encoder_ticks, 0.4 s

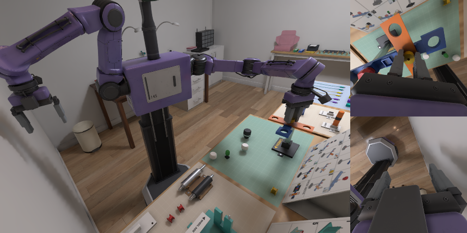R joints 170 -20 -71 128 41 -82 -55, 204 -487 397, 0 0 -100, 0 -100 0, 94. L joints 74 60 118 84 -53 -129 -132, 551 390 252, 0 0 -100, -34 -94 0, 25. Torso joints 788. Base. Camera 850 -295 682, -77 36 -53, 48 87 -10
3979,1820,1236,3502,2510,1119,1424,94,2892,2728,3386,3005,1445,582,544,25,788,0,0,2048

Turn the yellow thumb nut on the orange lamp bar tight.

3979,1819,1236,3503,2511,1119,1425,94,2850,2716,3447,3001,1444,549,281,39,788,0,0,2048
